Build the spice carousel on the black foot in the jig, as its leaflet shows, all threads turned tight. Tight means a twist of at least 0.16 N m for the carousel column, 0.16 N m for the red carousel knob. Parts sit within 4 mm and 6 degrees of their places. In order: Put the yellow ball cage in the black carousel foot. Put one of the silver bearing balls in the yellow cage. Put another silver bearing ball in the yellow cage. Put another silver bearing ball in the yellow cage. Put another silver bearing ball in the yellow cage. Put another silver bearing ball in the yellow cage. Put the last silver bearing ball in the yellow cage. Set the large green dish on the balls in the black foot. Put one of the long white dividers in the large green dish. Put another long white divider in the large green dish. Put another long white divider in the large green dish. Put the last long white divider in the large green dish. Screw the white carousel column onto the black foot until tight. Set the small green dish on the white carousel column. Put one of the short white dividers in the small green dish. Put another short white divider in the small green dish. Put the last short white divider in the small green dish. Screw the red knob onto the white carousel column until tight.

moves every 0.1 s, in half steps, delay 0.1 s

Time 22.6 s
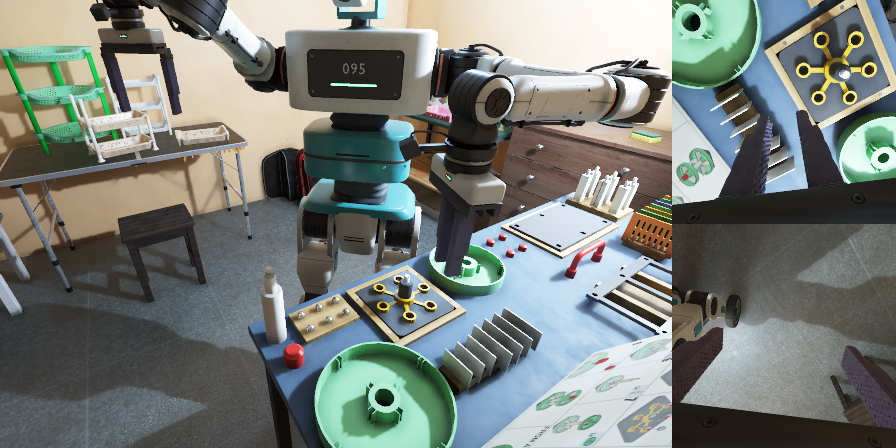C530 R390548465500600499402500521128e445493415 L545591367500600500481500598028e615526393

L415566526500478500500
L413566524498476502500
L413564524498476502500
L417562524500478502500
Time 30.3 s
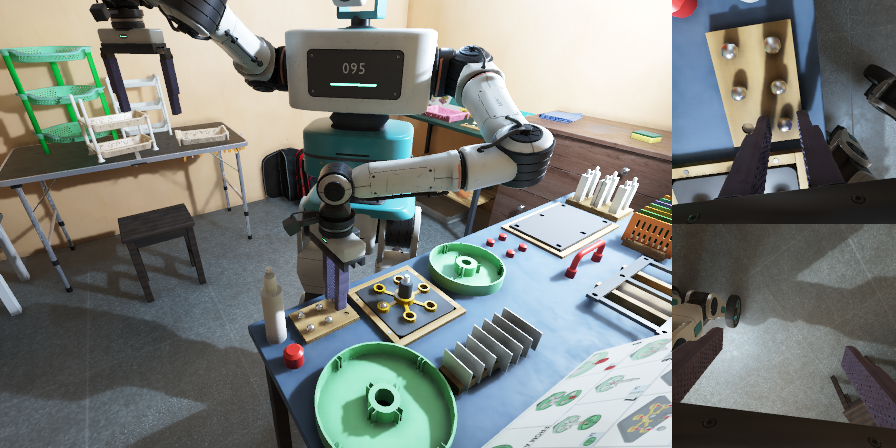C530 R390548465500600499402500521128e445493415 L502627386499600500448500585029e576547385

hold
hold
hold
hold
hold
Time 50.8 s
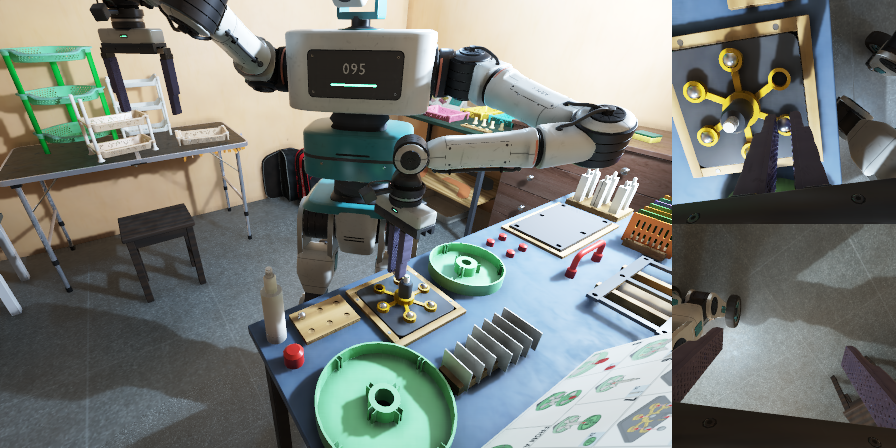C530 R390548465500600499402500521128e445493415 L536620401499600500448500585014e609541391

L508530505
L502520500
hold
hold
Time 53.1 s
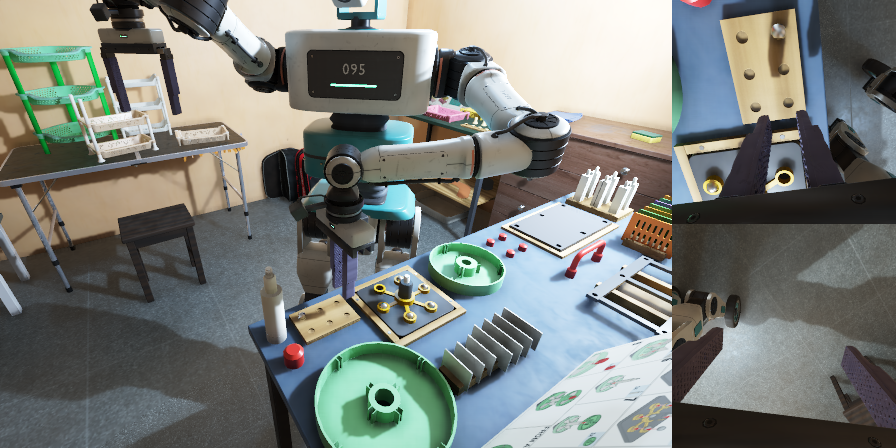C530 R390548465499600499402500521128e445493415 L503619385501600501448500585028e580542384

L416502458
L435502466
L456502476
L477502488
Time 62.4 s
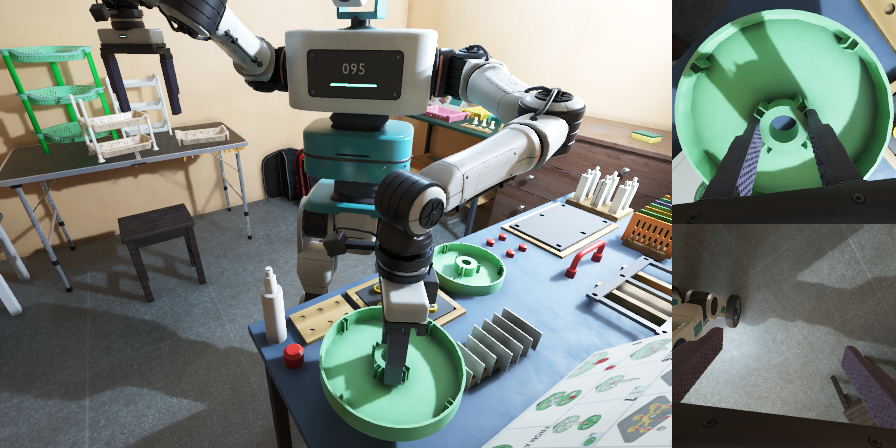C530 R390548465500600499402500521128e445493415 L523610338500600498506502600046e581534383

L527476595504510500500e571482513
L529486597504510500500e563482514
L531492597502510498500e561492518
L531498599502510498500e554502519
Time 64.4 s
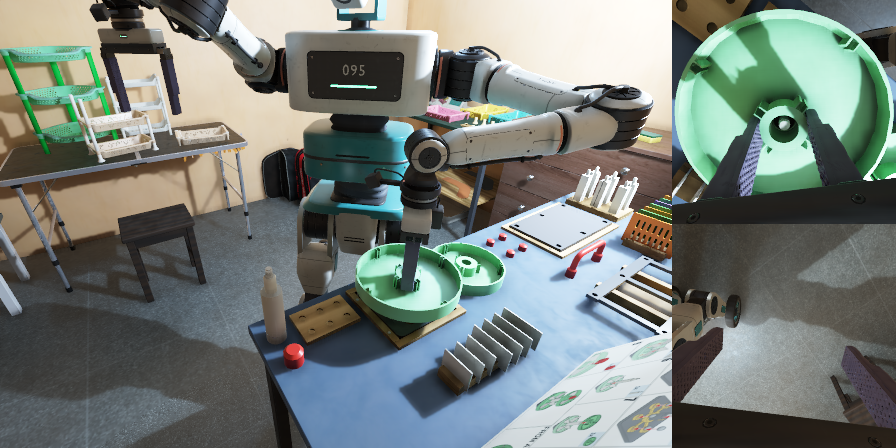C530 R390548465500600499402500521128e445493415 L538615388500600500523500597046e612534392

L500526500
L500520500
hold
hold
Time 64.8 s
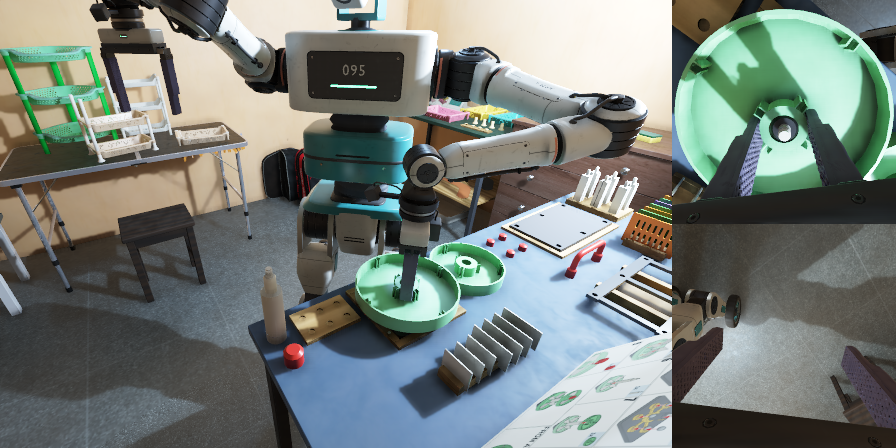C530 R390548465500600499402500521128e445493415 L538620388500600500523500597046e612537392

L500500500
hold
L500502500500500500516
hold
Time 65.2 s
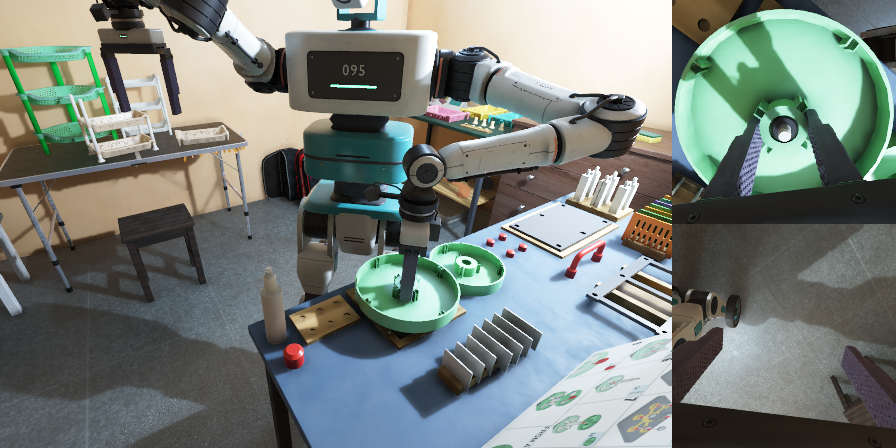C530 R390548465500600499402500521128e445493415 L538620388500600500523500597046e612537392

hold
hold
hold
hold
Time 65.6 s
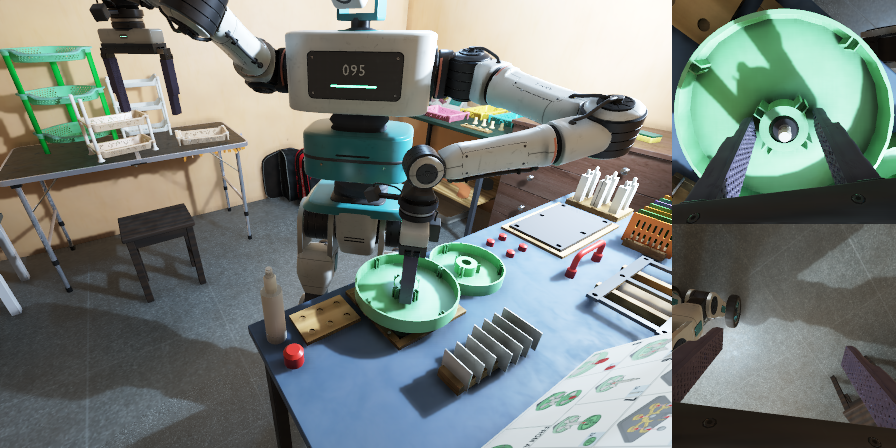C530 R390548465500600499402500521128e445493415 L538620388500600500523500597062e612537392

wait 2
L500480500
L502458500500502500460
L504442498500502500460
L511440495500504498460e514466503
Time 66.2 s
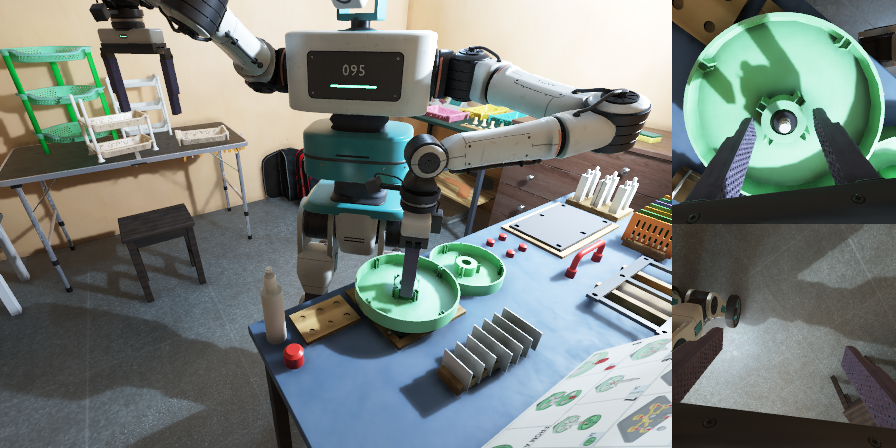C530 R390548465500600499402500521128e445493415 L538614388500600500524501597062e612535392

L534460483500516498500e531470515
L557488471500528500461e545480529
L572504465502534500500e558494540
L578506459500536500500e556496544
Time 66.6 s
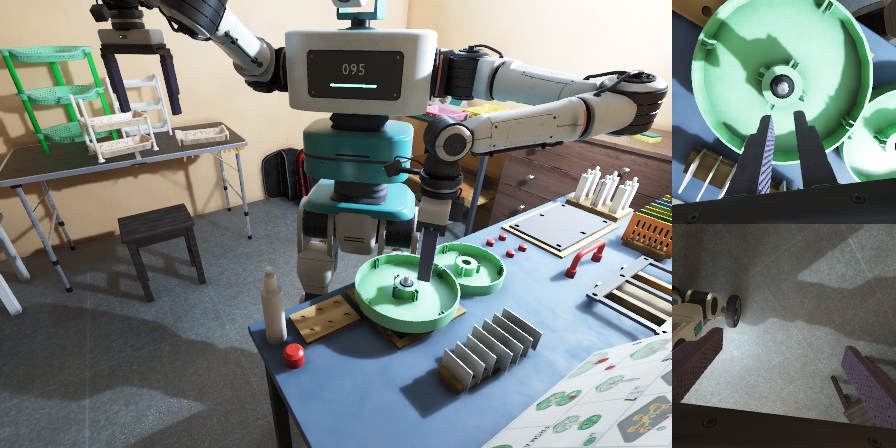C530 R390548465500600499402500521128e445493415 L547608383500600500538500592022e619530396

L578508459500536500500
L578508459500538498500
L580508460500538498500
L580510462500538500500
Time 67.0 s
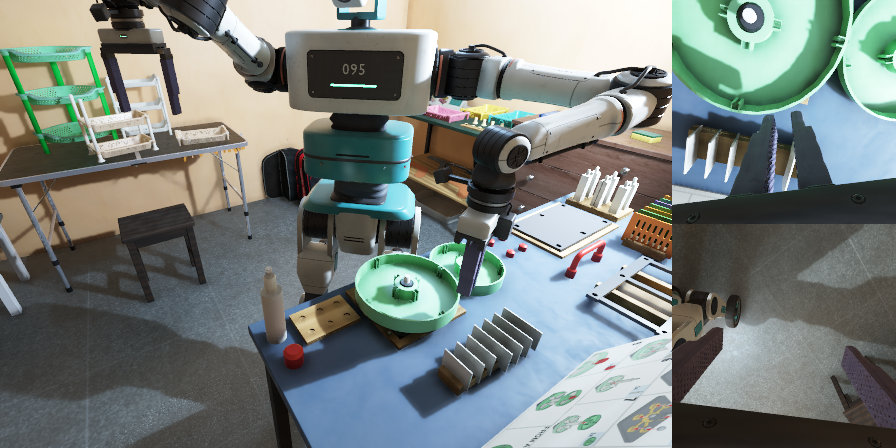C530 R390548465500600499402500521128e445493415 L565609374500600500563500578017e631529405

L580510462498538500500
L576508461498536498500
L561506468500530498500
L545504476500522500500
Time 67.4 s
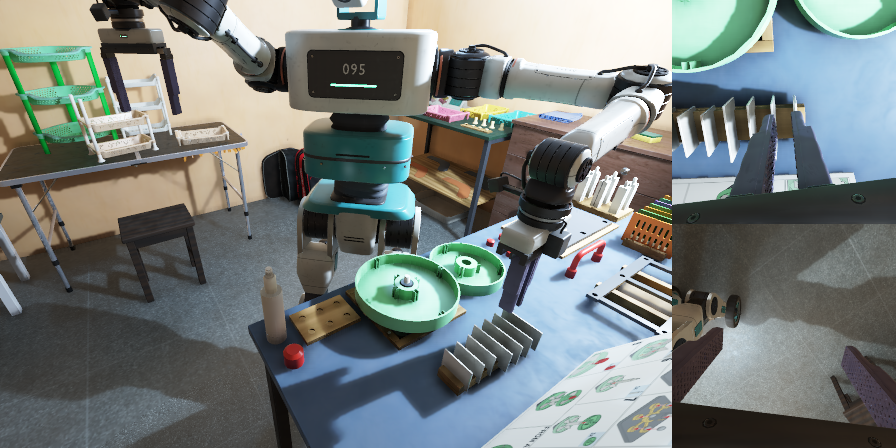C530 R390548465500600499402500521128e445493415 L582611366500600500581500558017e638529413

L525502488
hold
L500500500498500498500
hold
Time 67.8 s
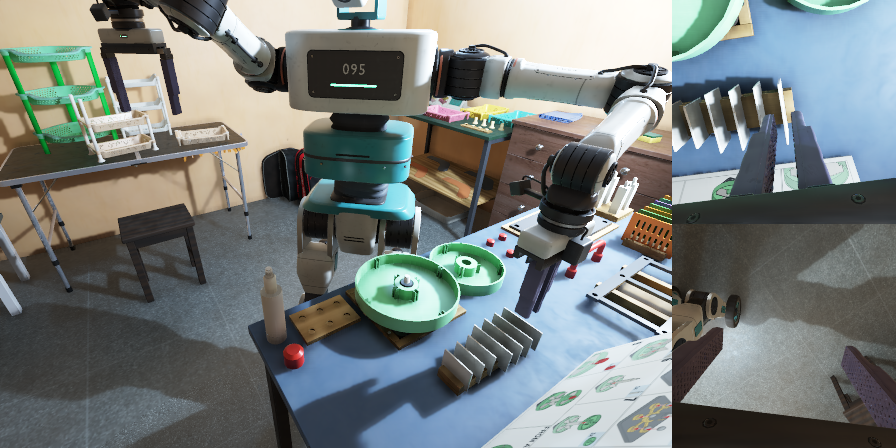C530 R390548465500600499402500521128e445493415 L586612364500600500585500552017e639529415

hold
L500518498
L500536498502502500500
L500544500
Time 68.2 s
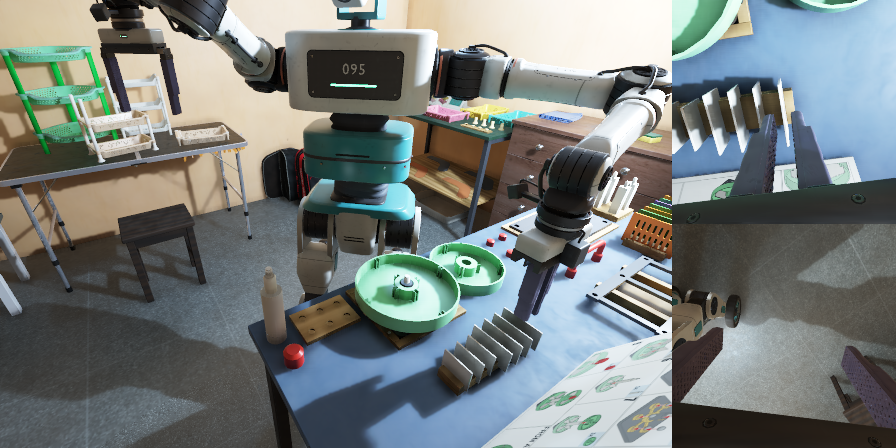C530 R390548465500600499402500521128e445493415 L586614363500600500585500552017e639529415

L500538500e495506493
L500524500e496500496
hold
hold
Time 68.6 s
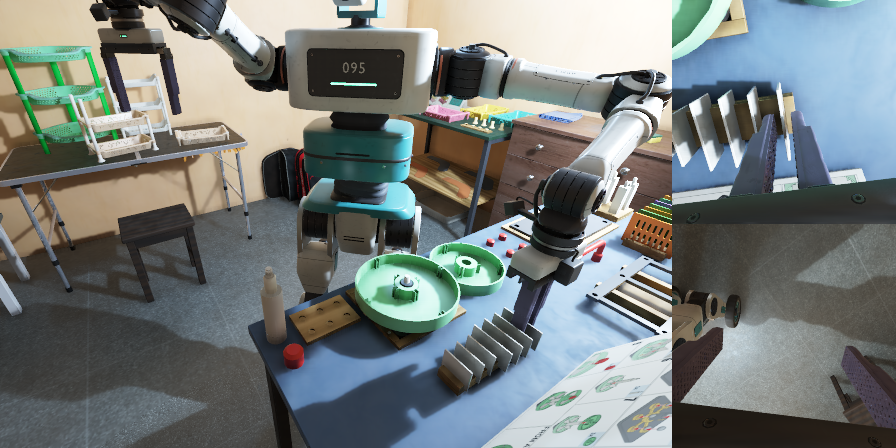C530 R390548465500600499402500521128e445493415 L586621363500600500586500552017e637531413

L500500500498500500483
hold
hold
hold
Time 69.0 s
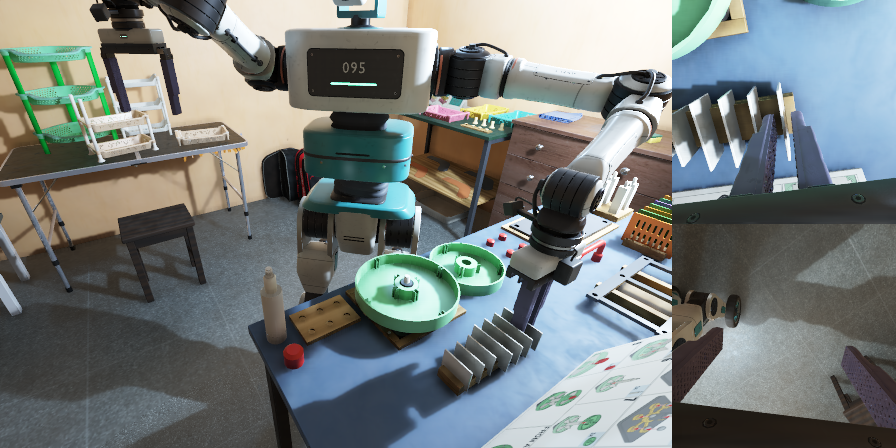C530 R390548465500600499402500521128e445493415 L586621363500600500586500552015e638531414

hold
hold
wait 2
L500480500
L498456502502498500500
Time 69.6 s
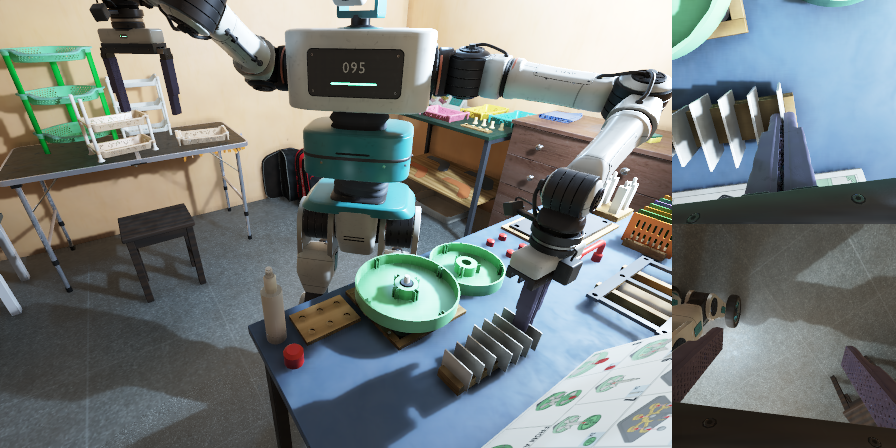C530 R390548465500600499402500521128e445493415 L586621363500600500586500552002e638531414

L488438503502490500500
L471434507500480500500
L442450514500458500500
L415472524502438500500
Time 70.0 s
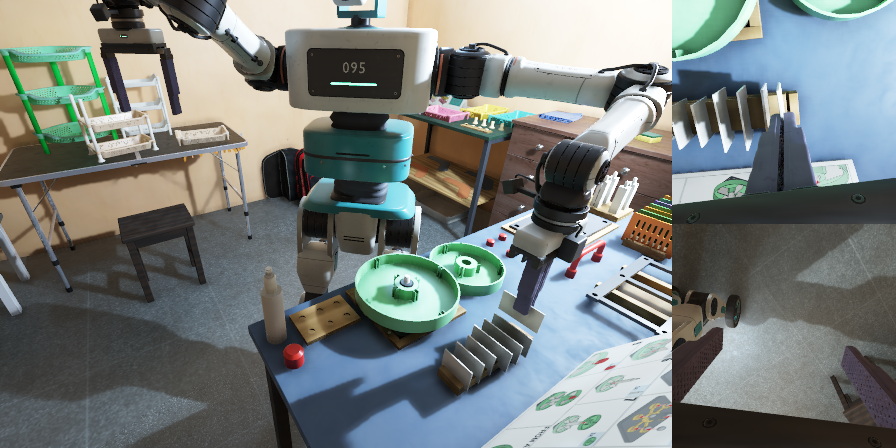C530 R390548465500600499402500521128e445493415 L583609364500600500581500558002e638528414

L401488527500430500500e457494448
L397496526500426500500
L397498526500422500500
L397498528500422502500
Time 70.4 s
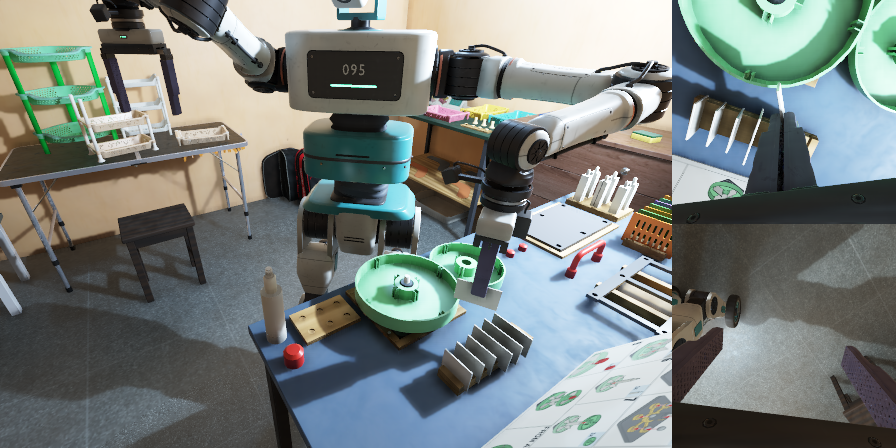C530 R390548465500600499402500521128e445493415 L563605370501600500542500591002e629527403

L397500528500422502500
L397500526500424502500
L401498525500428502500
L411500524500434502500
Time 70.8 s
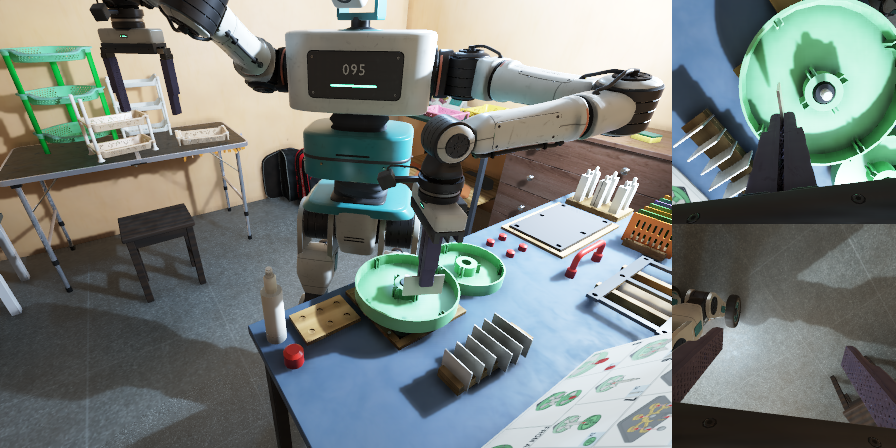C530 R390548465500600499402500521128e445493415 L540605376501600500485500599002e612529391

L436504518500450502500
L463508510500470502500e469502489
L483506504500486502500
hold
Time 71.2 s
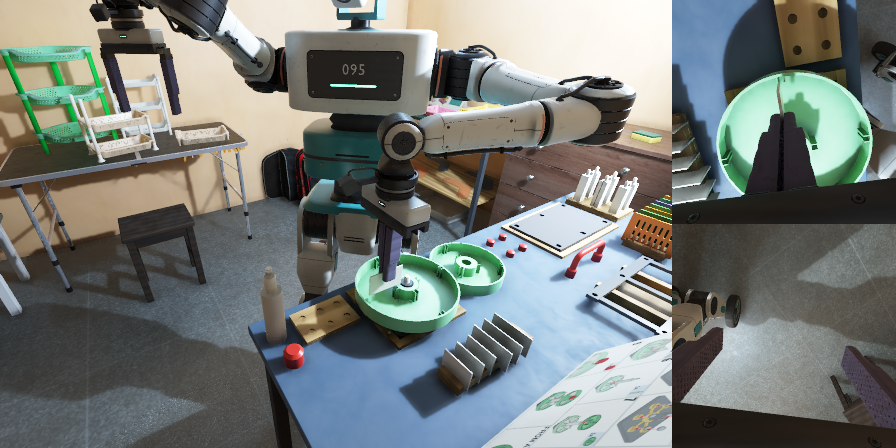C530 R390548465500600499402500521128e445493415 L525606380500600500449500586002e600530386

hold
hold
L500506500
L500512500
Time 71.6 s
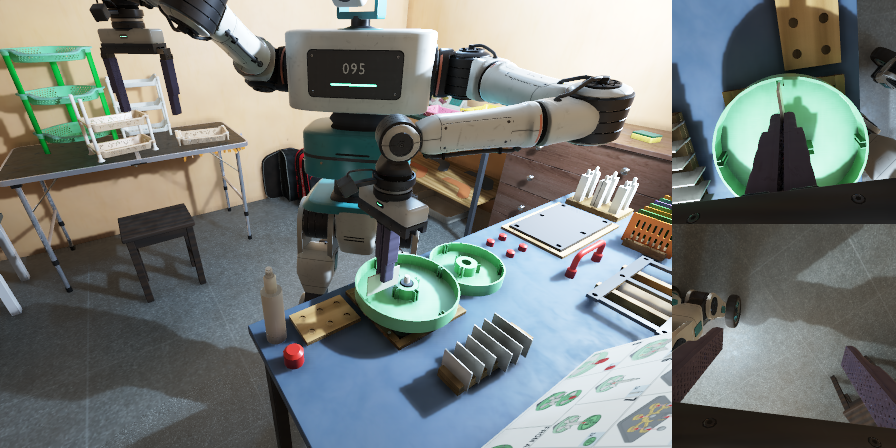C530 R390548465500600499402500521128e445493415 L525606380500600500448500585002e599530386

L500518500
L500522500
L500526500
L500526500
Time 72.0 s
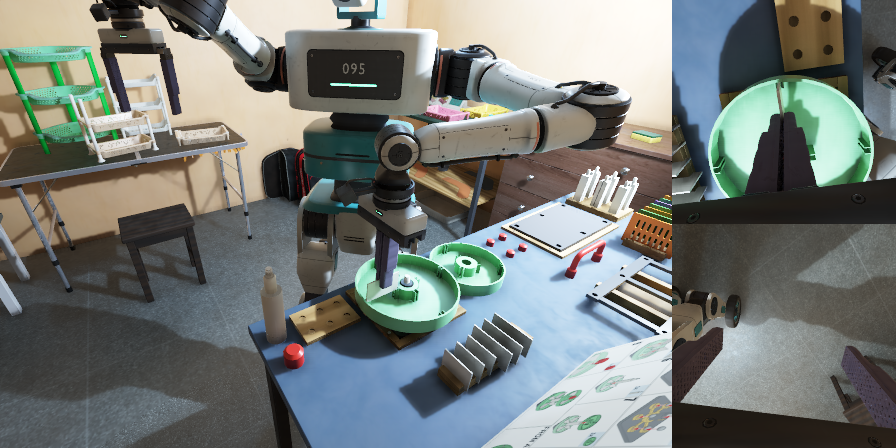C530 R390548465500600499402500521128e445493415 L525610380500600500448500585002e599532386

L500524500
L500520500500498500500
L500512500
hold
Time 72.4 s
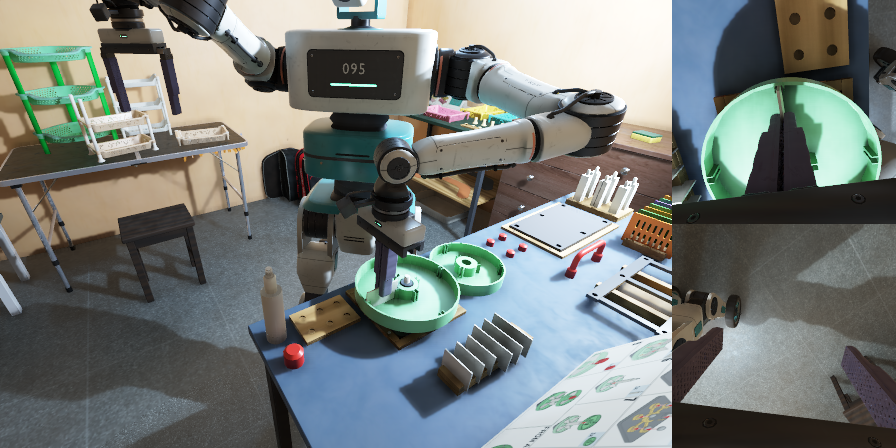C530 R390548465500600499402500521128e445493415 L525615380500600500447500585002e599535386

hold
L500502500500500500515
hold
hold
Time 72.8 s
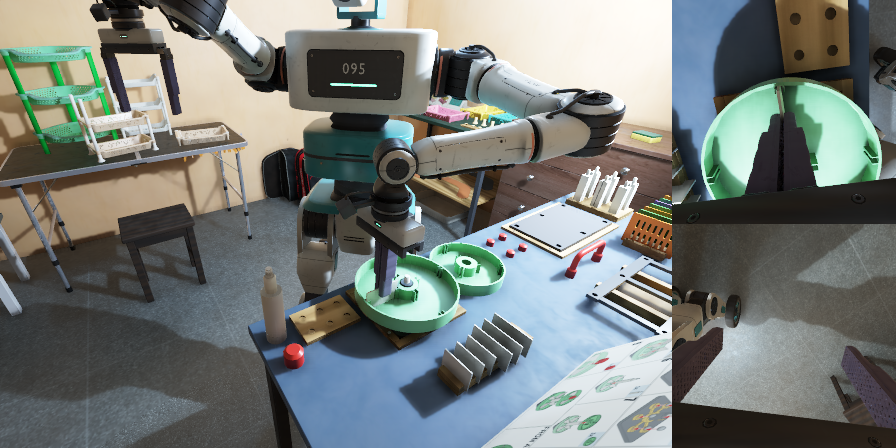C530 R390548465500600499402500521128e445493415 L525615380500600500447500585002e598535386

hold
hold
hold
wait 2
L500482500
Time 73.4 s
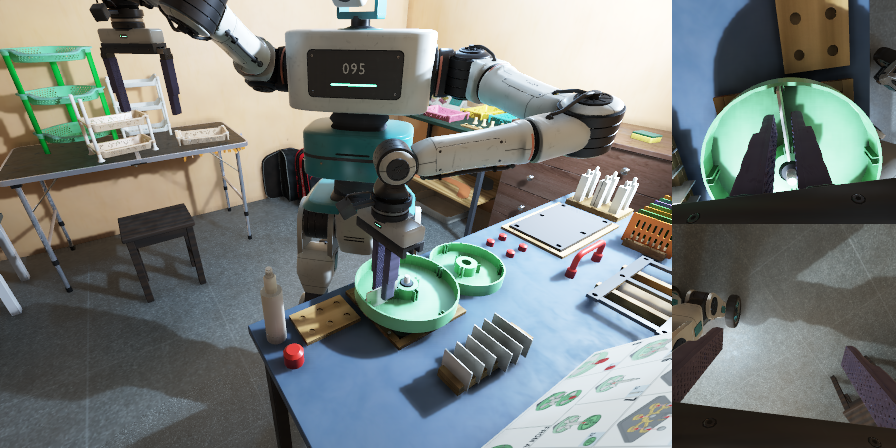C530 R390548465500600499402500521128e445493415 L525615380500600500447500585017e598535386

L502464498
L513464495500490500500
L529474491500478500500
L552486481500458500500
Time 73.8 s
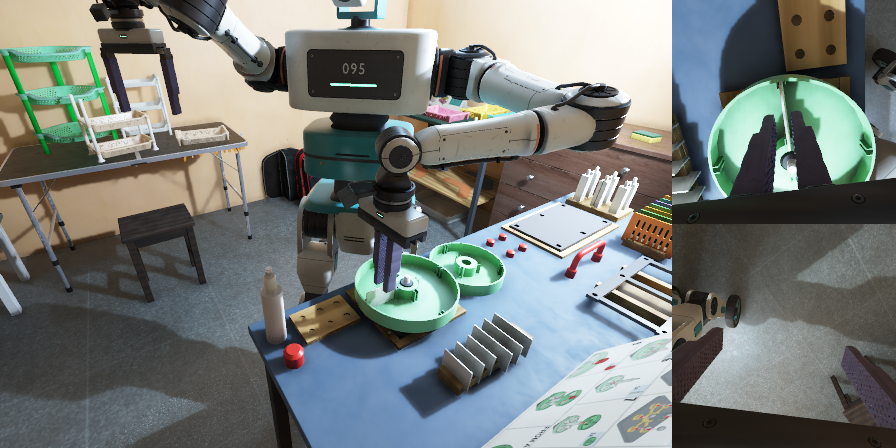C530 R390548465500600499402500521128e445493415 L526610379500600500445500583017e600533386

L573498473500440500500
L585504470500432500500
L587506468500430500500e565492536
L587508468500428498500
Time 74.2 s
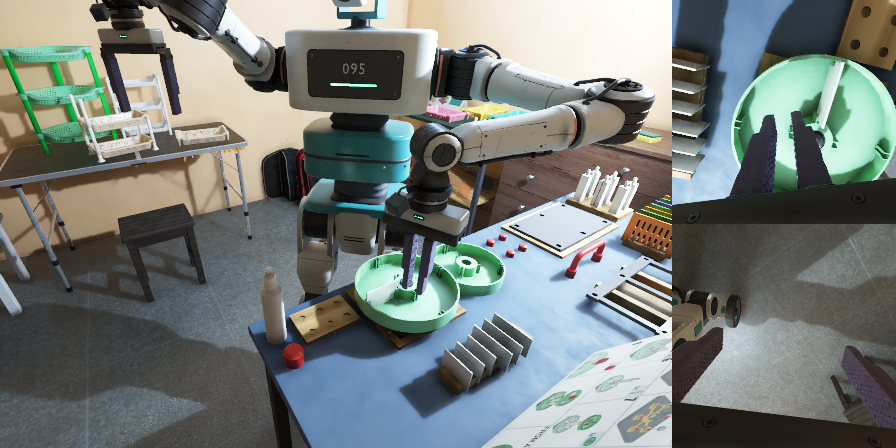C530 R390548465500600499402500521128e445493415 L541608374500600500416500554017e613532392

L589508469500428498500
L589510469500430500500
L590508467500430500500
L587508468500430498500
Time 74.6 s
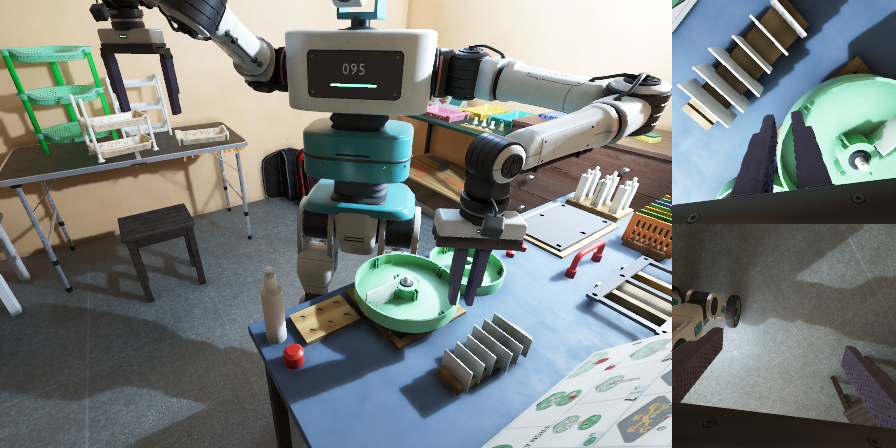C530 R390548465500600499402500521128e445493415 L560610367500600500400500502017e626531401

L581508470500434498500
L565506476500450500500
L544504484500466500500
L523502492500482498500
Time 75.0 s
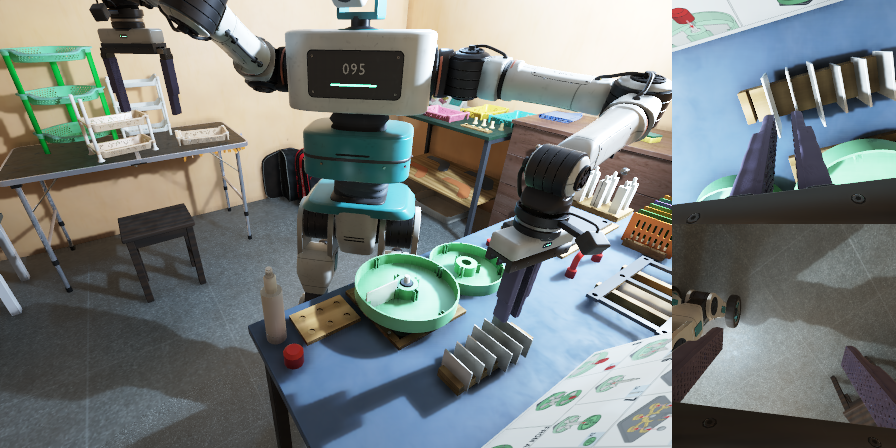C530 R390548465500600499402500521128e445493415 L578612361499600500410500456017e634531409

hold
hold
L500500500498500500500
L500500500
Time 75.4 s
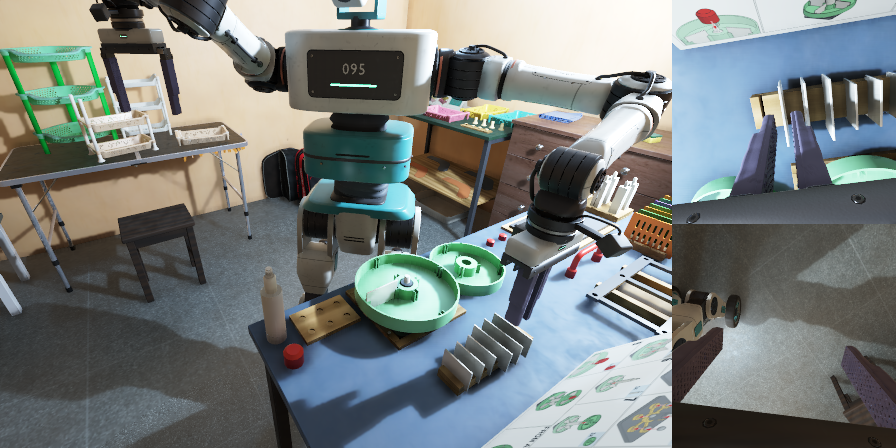C530 R390548465500600499402500521128e445493415 L580612360500600500414500448017e635531410

hold
L500502500
L500516502
L500532502
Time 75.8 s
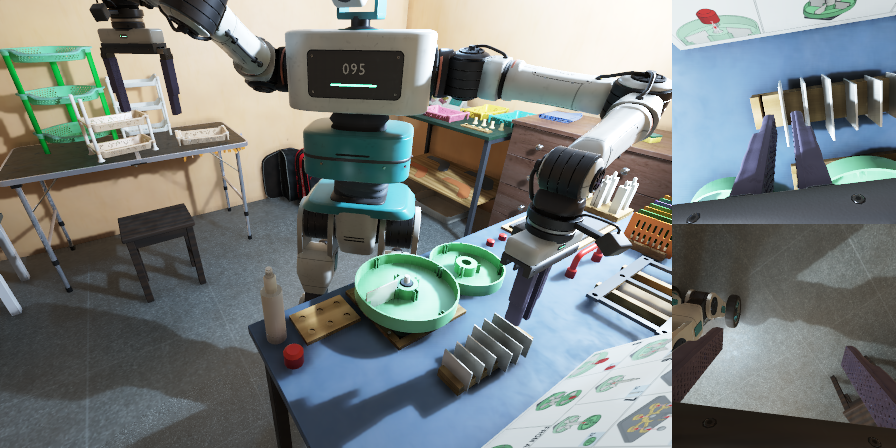C530 R390548465500600499402500521128e445493415 L580612360500600500414500448017e635531410

L500540502
L500538500
L500522500
L498506500
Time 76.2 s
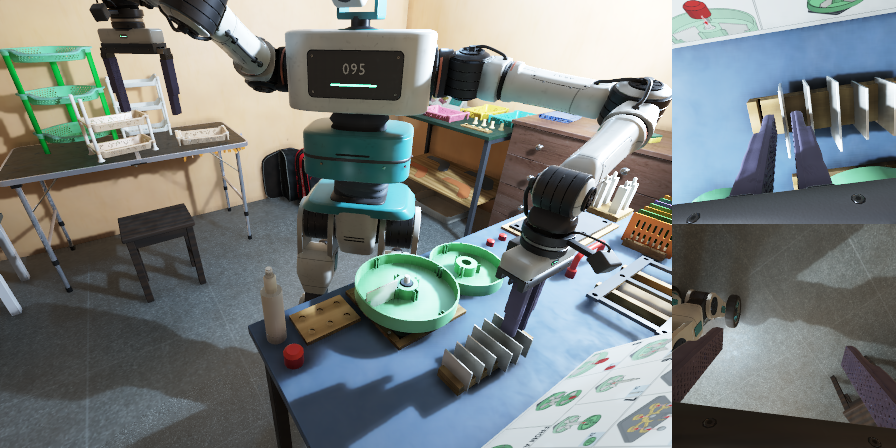C530 R390548465500600499402500521128e445493415 L581620360500600500415500448017e634534409

hold
L500500500500500500483
hold
hold
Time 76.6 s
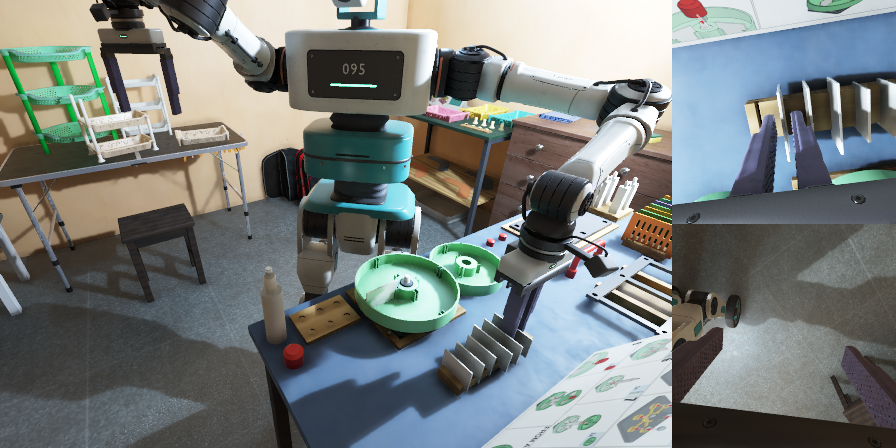C530 R390548465500600499402500521128e445493415 L580621360500600500414500448017e634534409

hold
hold
hold
L500484500e500486498
L496466502e502482500
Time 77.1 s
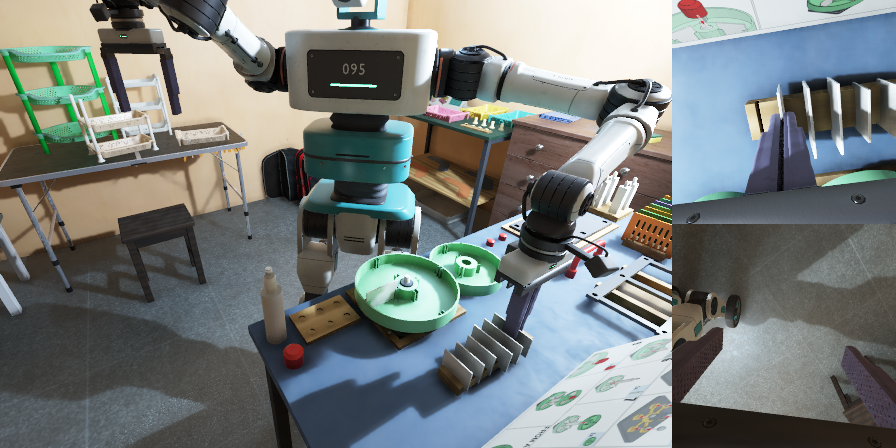C530 R390548465500600499402500521128e445493415 L580621360500600500414500448002e634534409

L483446506
L466438515
L448448523
L433464528502500500500
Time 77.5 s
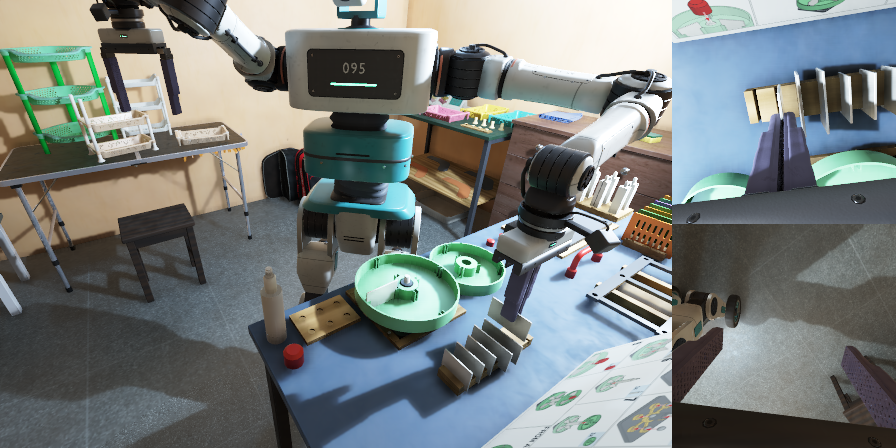C530 R390548465500600499402500521128e445493415 L577610362500600499415500448002e634530409

L422482533
L416494534
L416502534e454504459
L423504531e452502461
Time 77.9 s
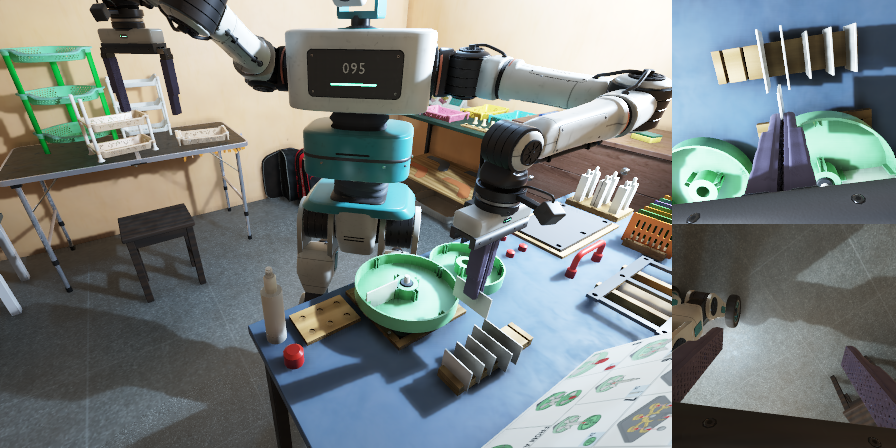C530 R390548465500600500402500521128e445493415 L560605368500600500415500448002e627530402

L441502524e465500472
L462502518
L481502508
hold
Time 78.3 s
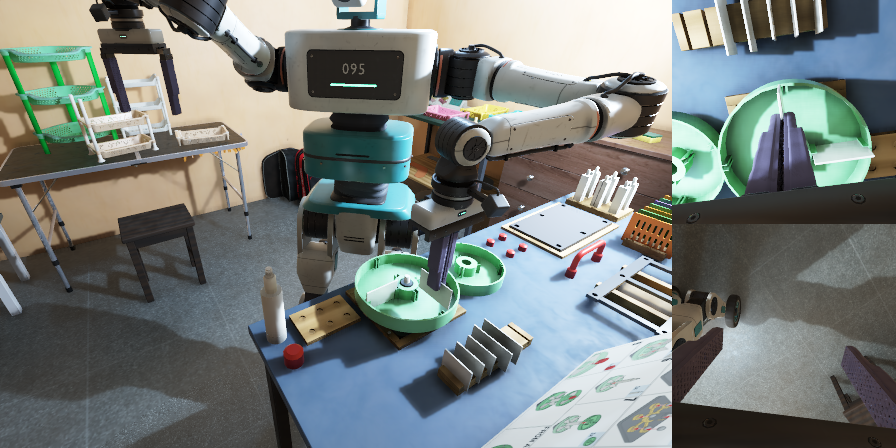C530 R390548465500600499402500521128e445493415 L547606374500600500415500448002e619530395

L500500500
hold
L500502500
L500512500
